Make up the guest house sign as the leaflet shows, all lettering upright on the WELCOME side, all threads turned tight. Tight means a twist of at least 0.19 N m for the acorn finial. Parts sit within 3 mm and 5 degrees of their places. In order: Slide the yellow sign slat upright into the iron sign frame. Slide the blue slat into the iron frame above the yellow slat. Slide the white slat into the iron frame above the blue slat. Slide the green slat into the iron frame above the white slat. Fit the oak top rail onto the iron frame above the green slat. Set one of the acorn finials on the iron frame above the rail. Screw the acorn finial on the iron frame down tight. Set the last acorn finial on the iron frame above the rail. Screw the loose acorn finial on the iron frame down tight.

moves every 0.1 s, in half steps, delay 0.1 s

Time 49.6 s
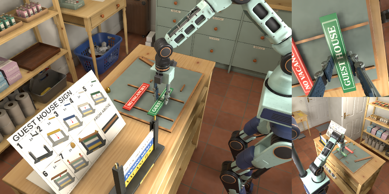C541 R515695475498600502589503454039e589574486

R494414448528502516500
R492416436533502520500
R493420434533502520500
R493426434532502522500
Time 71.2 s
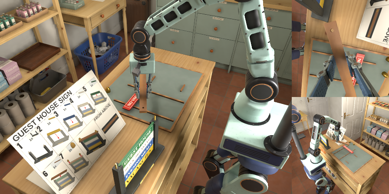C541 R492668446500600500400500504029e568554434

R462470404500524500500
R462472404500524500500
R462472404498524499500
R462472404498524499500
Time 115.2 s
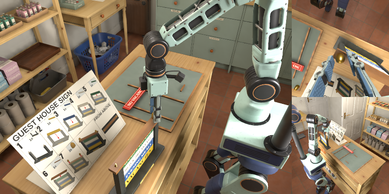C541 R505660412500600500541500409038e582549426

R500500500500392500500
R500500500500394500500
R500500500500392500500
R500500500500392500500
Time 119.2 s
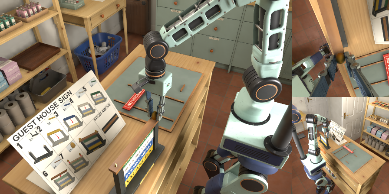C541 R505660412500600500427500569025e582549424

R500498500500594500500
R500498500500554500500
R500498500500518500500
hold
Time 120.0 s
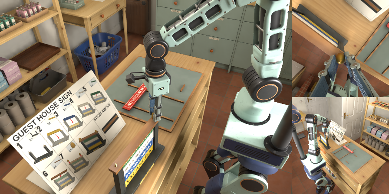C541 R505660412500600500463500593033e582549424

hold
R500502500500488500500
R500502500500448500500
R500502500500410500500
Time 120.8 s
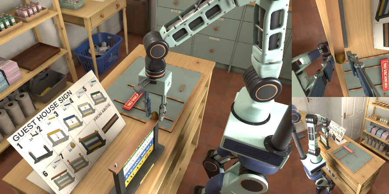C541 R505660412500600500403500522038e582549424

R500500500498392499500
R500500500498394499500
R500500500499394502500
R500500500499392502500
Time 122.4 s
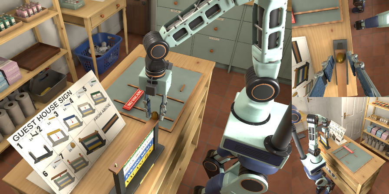C541 R505660412500600500599500486038e581549427

R500500500499394502500
R500500500499406502500
R501500498500446500500
R500500500
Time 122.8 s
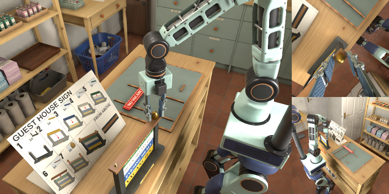C541 R505660412500600500588500548038e581549427

R500500500500498500500
R500500500500500500476
R500500500
hold
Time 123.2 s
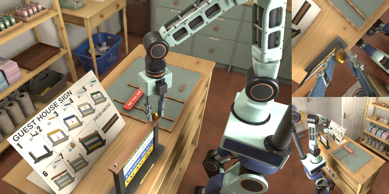C541 R505660412500600500587500549026e581549427

hold
hold
hold
R500500500500514500500
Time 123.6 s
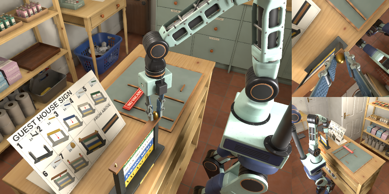C541 R505660412500600500587500549025e581549427

R500500500500554500500
R500500500500590500500
R500500500500606500500
R500500500500608500500
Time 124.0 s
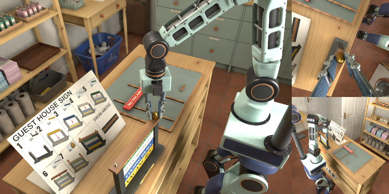C541 R505660412500600500600500494025e581549427

R500500500500608500500
R500500500501610498500
R500500500501608498500
R500500500501608498500
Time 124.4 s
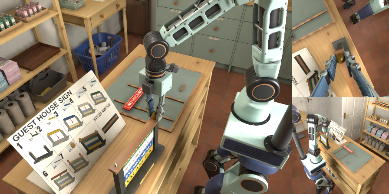C541 R505660412500600500564500423025e582549426

R500498500500608500500
R500498500500608500500
R500498500500608500500
R500498500500608500500
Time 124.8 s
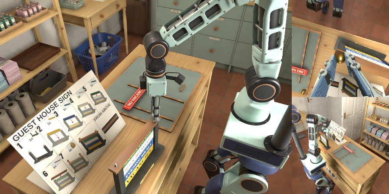C541 R505660412500600500489500401025e582549425

R500498500501608498500
R500498500501610498500
R500498500500608500500
R500498500502608501500
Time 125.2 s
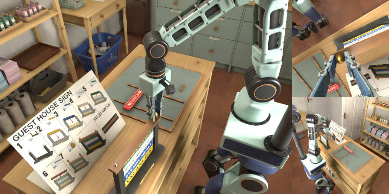C541 R505660412500600500420500440025e582549425

R500498500500606500500
R500498500500600500500
R500498500500576500500
R500498500501552498500
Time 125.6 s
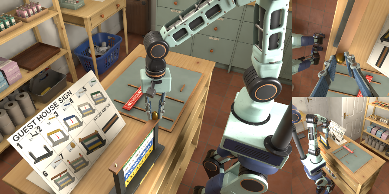C541 R505660412500600500400500505025e582549424

R500498500500542500500
R500498500500540500500
R500498500500538500500
R500498500500538500500
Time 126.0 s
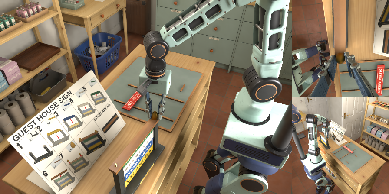C541 R505660412500600500406500535025e582549424

R500498500500540500500
R500498500500540500500
R500498500500540500500
R500498500500538500500
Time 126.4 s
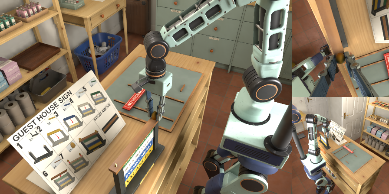C541 R505660412500600500421500561025e582549424

R500498500501528498500
R500498500501518498500
R500500500500514500500
R500500500500512500500
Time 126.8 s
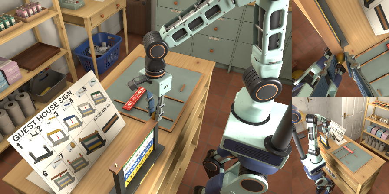C541 R505660412500600500432500573025e582549424

R500500500500512500500
R500500500500516500500
R500500500500528500500
R500500500500536500500
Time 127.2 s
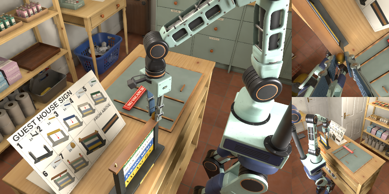C541 R505660412500600500443500582025e582549424

R500500500500540500500
R500500500500536500500
R500498500500520500500
hold
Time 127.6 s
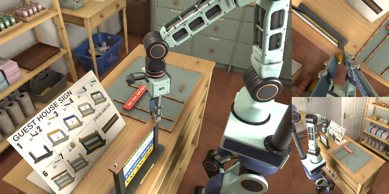C541 R505660412500600500463500593024e582549424

R500498500500502500500
hold
R500498500500502500514
hold
R500500500
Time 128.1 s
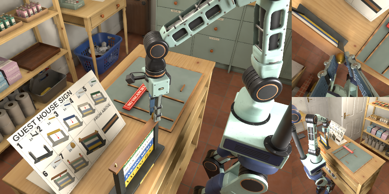C541 R505660412500600500464500593037e582549424

hold
R500502500500486500500
R500500500500446500500
R500500500500408500500
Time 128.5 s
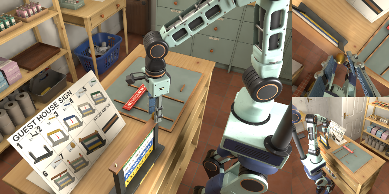C541 R505660412500600500448500585039e582549424

R500500500500394500500
R502500501500392500500
R500500500500390500500
R500500500498390499500
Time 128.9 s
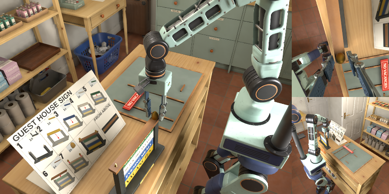C541 R505660412500600501402500522039e582549424

R500500500498390499500
R500500500499390502500
R500500500499390502500
R500500500500392500500
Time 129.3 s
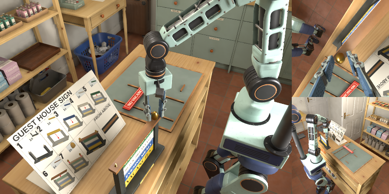C541 R505660412500600500418500443039e582549425

R500500500500392500500
R500500500500390500500
R500500500500390500500
R500500500500390500500
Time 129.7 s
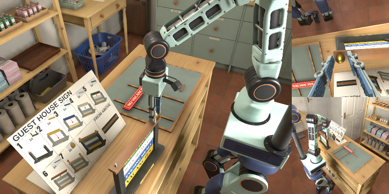C541 R505660412500600500485500401039e582549425

R500500500500390500500
R500500500500392500500
R500500500500392500500
R499500502500390500500
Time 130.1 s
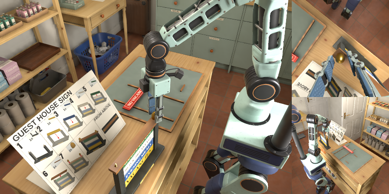C541 R505660412500600500562500421039e582549426

R500500500498390499500
R500500500498392499500
R500500500499392502500
R500500500499404502500
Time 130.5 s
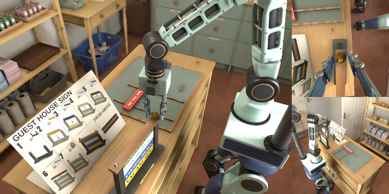C541 R505660412500600500600500492039e581549427

R500500500500446500500
R500500500
R500500500500498500500
R501500498500500500476
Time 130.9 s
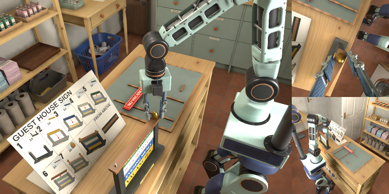C541 R505660412500600500599500516039e581549427

R500500500
hold
hold
hold
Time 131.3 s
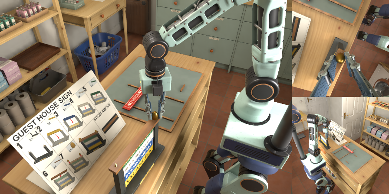C541 R505660412500600500599500516025e581549427

hold
R500500500500510500500
R500500500500540500500
R500500500500568500500
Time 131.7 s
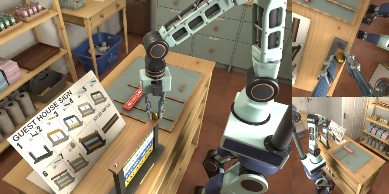C541 R505660412500600500600500504026e581549427

R500500500500580500500
R500500500500582500500
R500500500501580498500
R499500502501580498500
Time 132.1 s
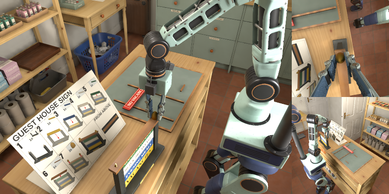C541 R505660412500600500585500447025e582549426

R500500500500582500500
R500500500500582500500
R500500500500582500500
R500500500501580498500
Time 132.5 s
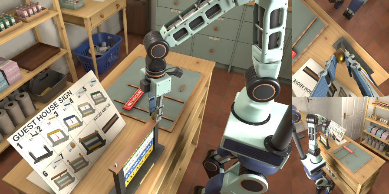C541 R505660412500600500540500409025e582549426

R500500500501582498500
R500500500500582500500
R500500500500582500500
R500500500500582500500
